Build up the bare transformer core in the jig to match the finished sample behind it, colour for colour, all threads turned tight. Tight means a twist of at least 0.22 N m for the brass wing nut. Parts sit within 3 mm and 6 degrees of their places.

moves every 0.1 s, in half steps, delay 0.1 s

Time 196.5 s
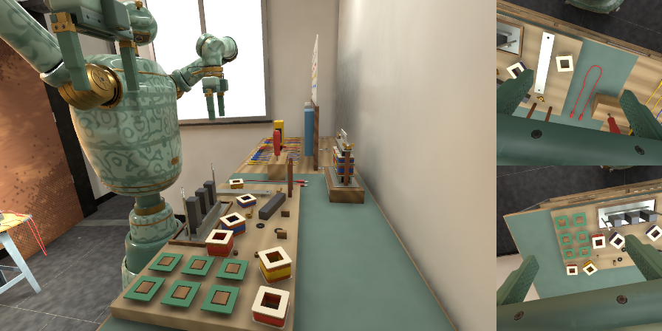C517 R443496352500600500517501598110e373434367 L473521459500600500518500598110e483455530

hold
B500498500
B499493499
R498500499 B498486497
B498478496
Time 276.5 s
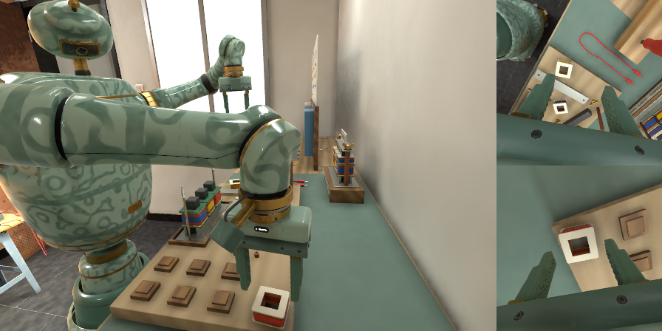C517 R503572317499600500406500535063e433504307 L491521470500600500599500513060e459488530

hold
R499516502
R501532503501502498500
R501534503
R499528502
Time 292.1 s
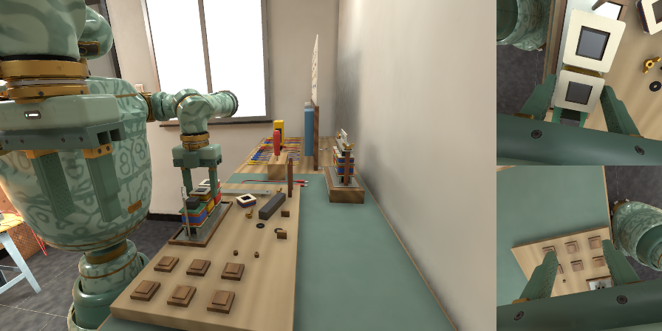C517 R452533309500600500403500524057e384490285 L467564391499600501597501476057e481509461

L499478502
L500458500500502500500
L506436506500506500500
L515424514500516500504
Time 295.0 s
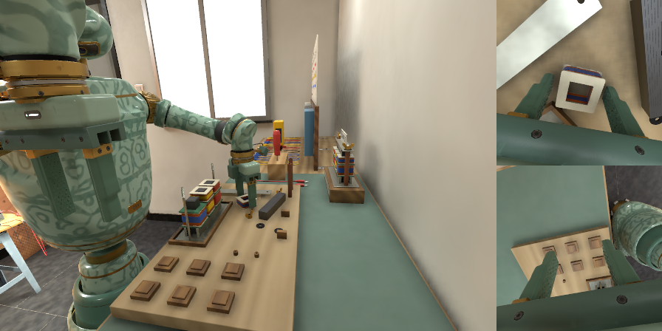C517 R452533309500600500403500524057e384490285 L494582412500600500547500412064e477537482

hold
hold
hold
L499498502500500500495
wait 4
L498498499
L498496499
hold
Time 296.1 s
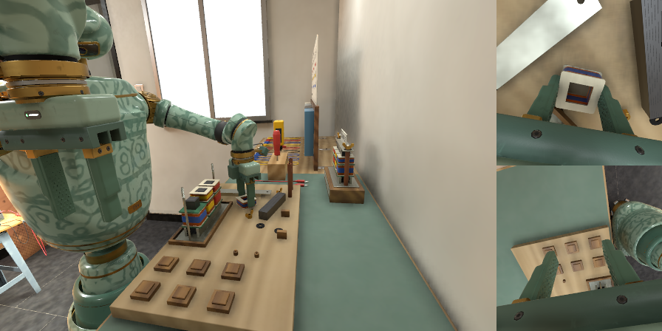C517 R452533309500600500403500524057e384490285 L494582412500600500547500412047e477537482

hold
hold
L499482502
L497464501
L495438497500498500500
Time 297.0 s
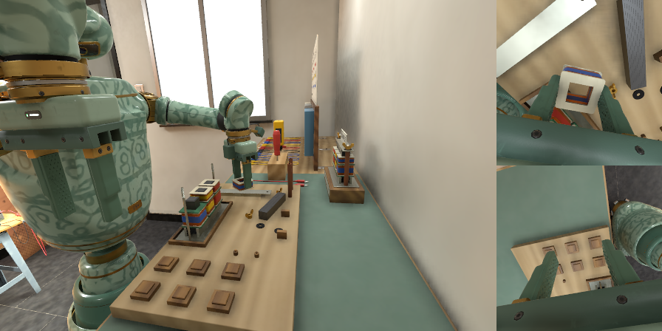C517 R452533309500600500403500524057e384490285 L492564410501600500552499415047e481522480

L439420436499454502500e502418439
L431436426500448500500e494422429
L427450419500444500500
L423468414499442502500
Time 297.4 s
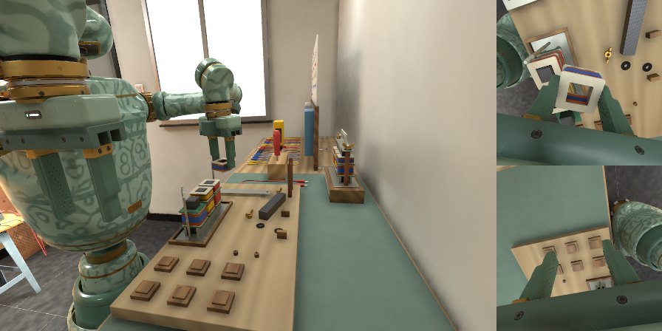C517 R452533309500600500403500524057e384490285 L480546397500600500577500436047e482504467

L425490418499444502500
L444524440498458499500
L466552464498474499500
L484556485497488501500
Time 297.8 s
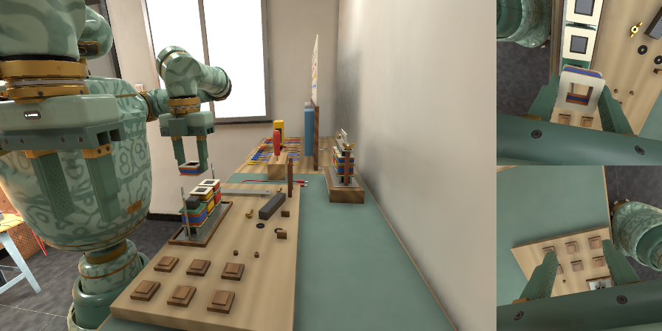C517 R451533309500600500403500524057e385490285 L465545380501600501596500470047e476494451

L496544495
L500524500
L499508502
hold
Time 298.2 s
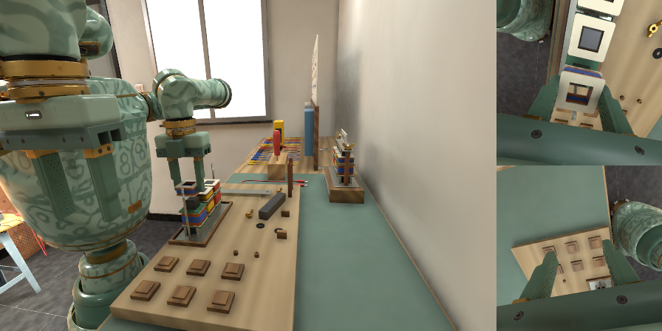C517 R452533309500600500403500524057e384490285 L463554378500600500597500476047e477500449

hold
L501506498502500501500
L501516498e499520494
L501520498
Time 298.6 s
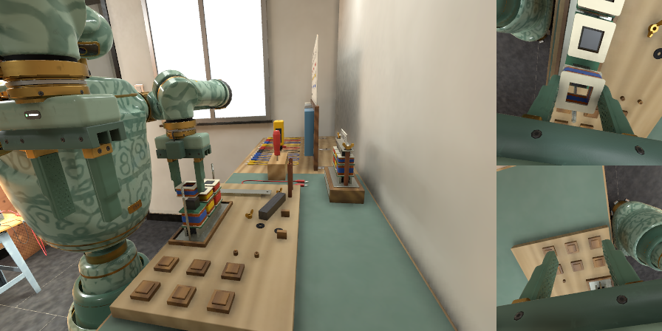C517 R452533309500600500403500524057e384490285 L463556378500600501597501476047e476503448

L500522500
L499526502
L498530499
L499524497
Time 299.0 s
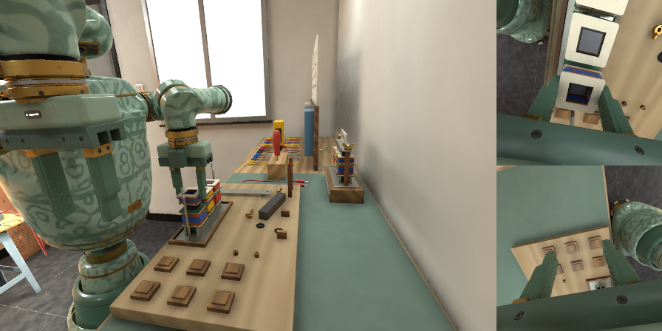C517 R452533309500600500403500524057e384490285 L463560378500600501597500476047e477506448

L497516498
L497508498
hold
hold
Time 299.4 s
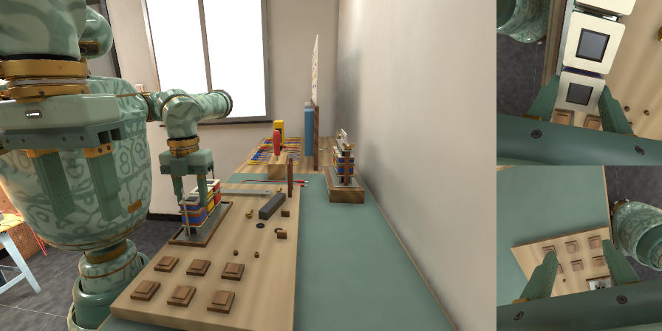C517 R452532309500600500403500524057e384490285 L463564378500600500597500476047e477508448

L500498500500500500500
hold
hold
hold
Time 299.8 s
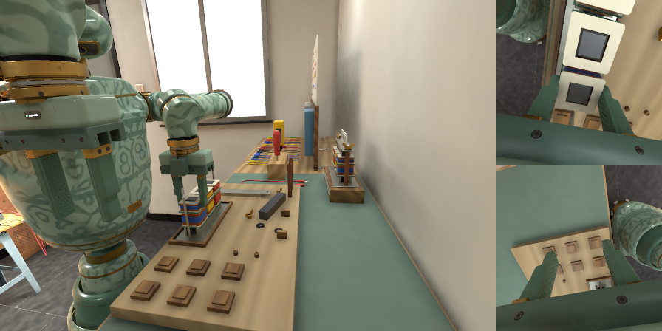C517 R452533309500600500403500524057e384490285 L463564378500600500597500476047e477508449

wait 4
L499500502500500500510
hold
hold
L500498500
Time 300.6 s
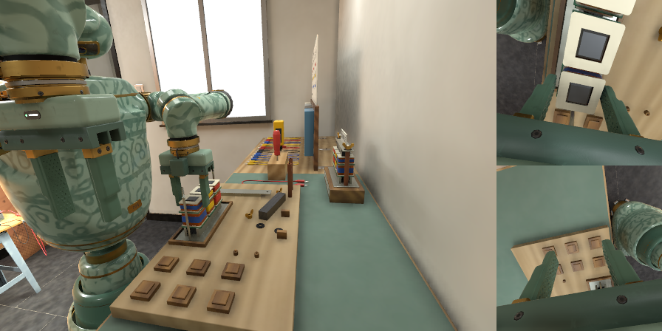C517 R452533309500600500403500524057e384490285 L463564378500600500597500476057e477508449

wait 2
L497496501
L497476501
L500454500
L516438508502504501500
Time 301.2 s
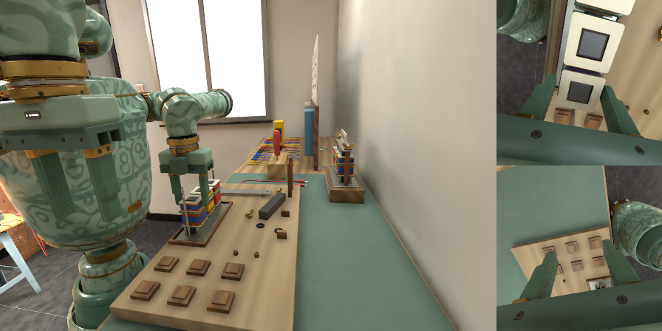C517 R452533309500600500403500524057e384490285 L463562378500600500597500476057e477507449

L538436522502506501495
L571456541500510500500
L597482556498516499493
L610504562500518500500
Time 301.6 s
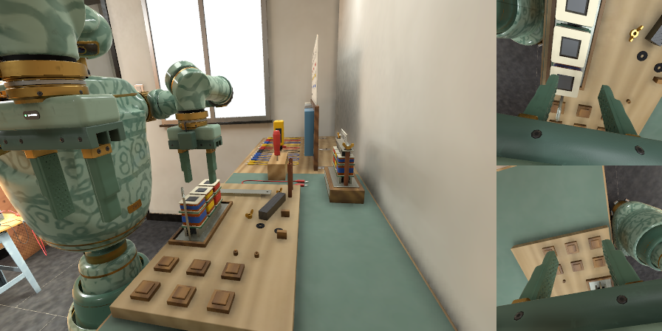C517 R451533309500600500403500524057e384490285 L475550384500600501595500470046e479500458

L612514563500518500500
L610522562500518500500e510544547
L608528561499516497500
L605540559499516497500
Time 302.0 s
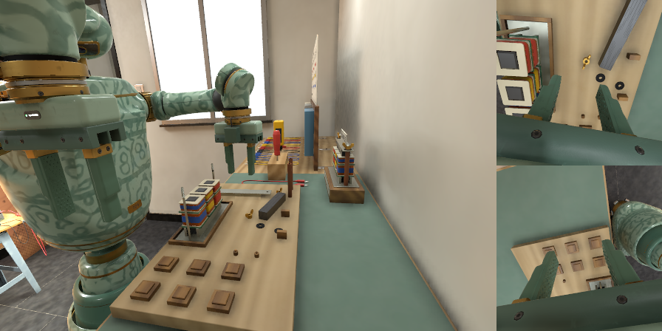C517 R451533309500600500403500524057e384490285 L499553397499600500590501457046e482509468

L593546551499514497500
L561550535501510498500
L526544515
L508526503
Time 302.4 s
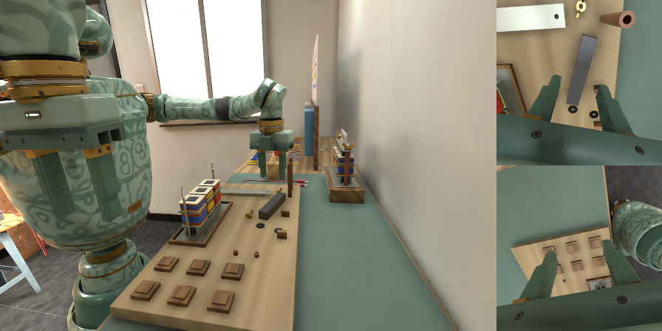C517 R452533309500600500403500524057e384490285 L515562407499600500586501449046e482515470

L500508500499500497500
L498500499
hold
L497502498
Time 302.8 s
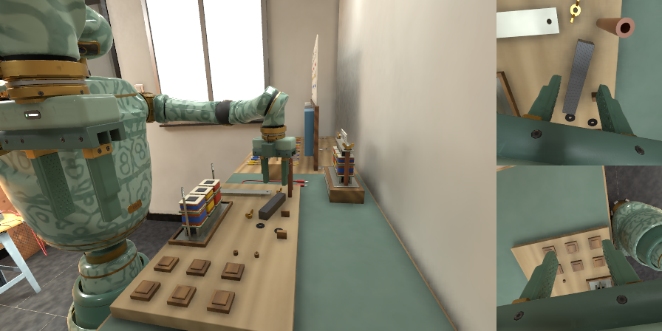C517 R452533309500600500403500524057e384490285 L516566407500600500586500449046e481517470

L493514488
L487530480
L487544480
L490550486
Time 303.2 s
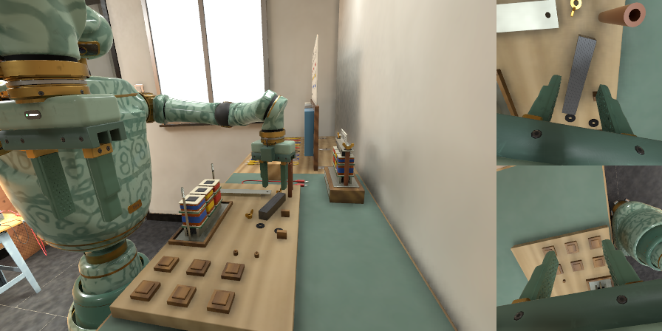C517 R452533309500600500403500524057e384490285 L515569405500600500586500449046e481519468

L494548494
L497540498
L500526500
L500516500
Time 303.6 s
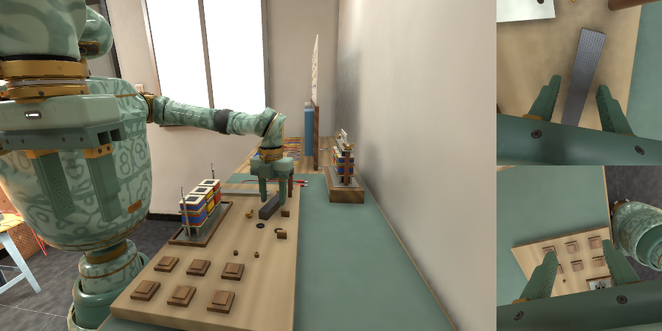C517 R452533309500600500403500524057e384490285 L513579403500600500586500449046e480525466

L499506502
L499502502
hold
L500498500500502500470
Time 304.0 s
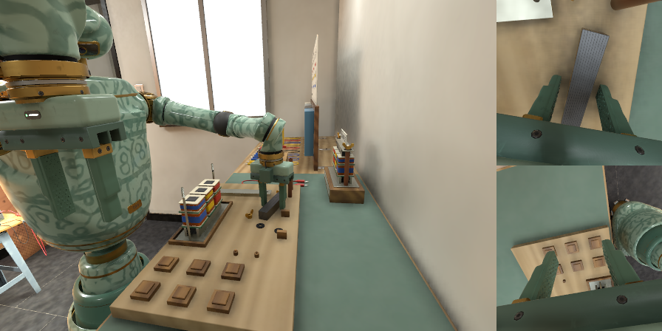C517 R452533309500600500403500524057e384490285 L513582403500600500586500449046e479527466

hold
hold
hold
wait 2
L500484500
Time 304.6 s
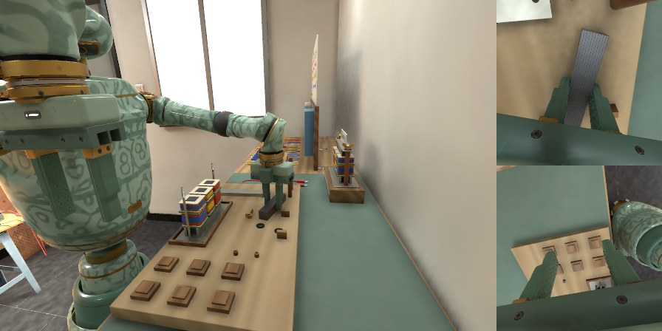C517 R452533309500600500403500524057e384490285 L513582403500600500585500448025e479527466

L496466499500498500500
L483440496498496499500
L467416493500494500500
L447406487500490500500
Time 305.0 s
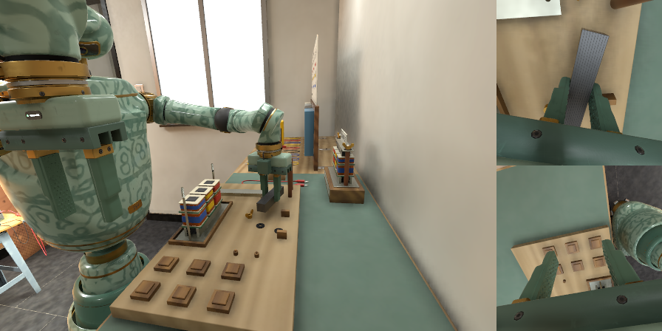C517 R452533309500600500403500524057e384490285 L511573402500600500587500450025e480523467

L430408483500486500500
L418416480502484501500
L410422477501482503500
L402430474501480503500
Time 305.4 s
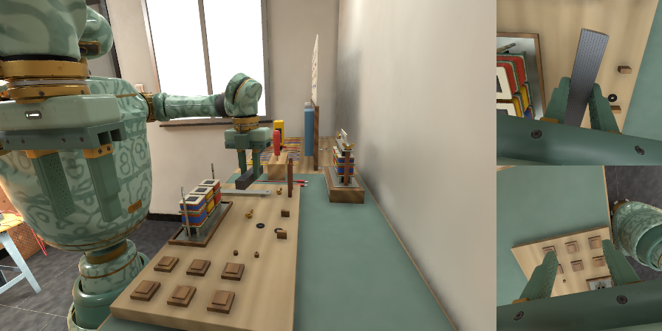C517 R452533309500600500403500524057e384490285 L496555398501600500592499460025e482510469

L401440476502478501500
L412472478502482501500
L428502482499486502500
L459524490499492502500
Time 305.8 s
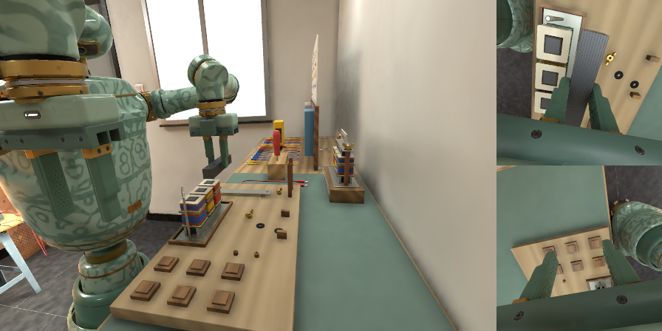C517 R451533309500600500403500524057e384490285 L477547393500600501596500473025e481498465

L488528497
L497518501
hold
L497496501
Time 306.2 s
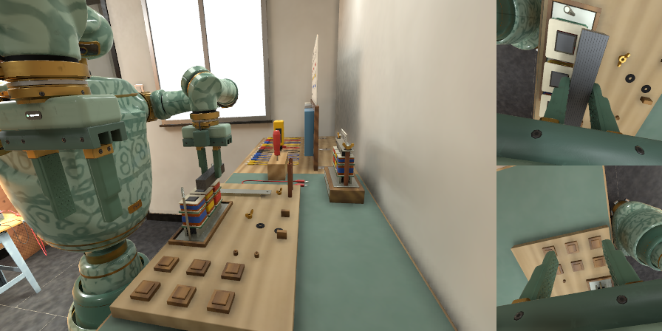C517 R452533309500600500403500524057e384490285 L474552392499600500597501476025e481501464

hold
hold
hold
L493500500e500508500
L485504497
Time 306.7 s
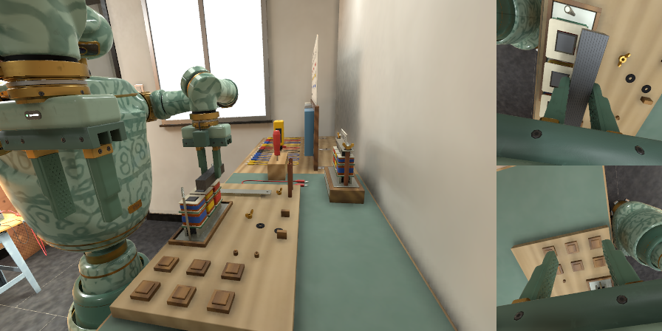C517 R452533309500600500403500524057e384490285 L474552392500600500597500476025e481501464

L481504497
L481504497
L481502497502500501500
L482502498
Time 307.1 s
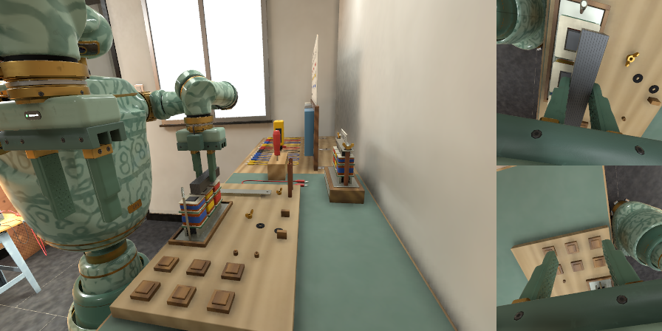C517 R452533309500600500403500524057e384490285 L470555391499600501597501476025e481502462

L482504498
L484508499499500502500
L491510499
L497512501
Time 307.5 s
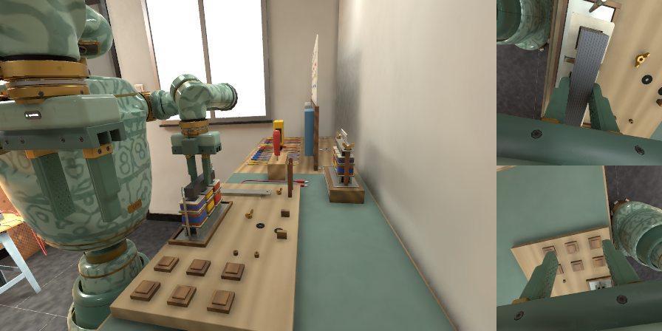C517 R452533309500600500403500524057e384490285 L467557391499600501597502476025e481503462

hold
hold
L497502501500500500510
hold
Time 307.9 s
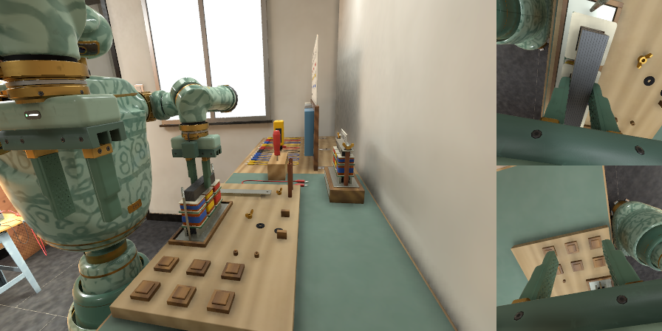C517 R452533309500600500403500524057e384490285 L467558391499600501597501476025e481505462

hold
L500500500
hold
hold
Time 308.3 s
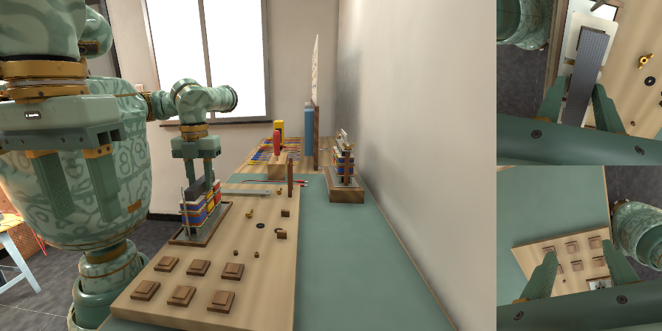C517 R452533309500600500403500524057e384490285 L467558391499600501597502476035e481505462

L499476502
L501452503
L510434507
L528430516
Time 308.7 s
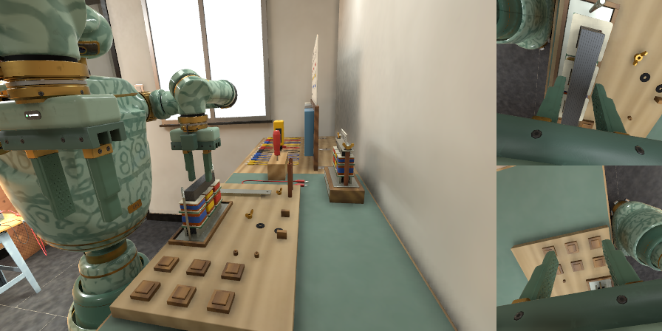C517 R452533309500600500403500524057e384490285 L468550391499600500597501476035e480498462

L561446530e503476533
L592466546e507498545
L606484553e507510548
L610492555499498497503e506516542
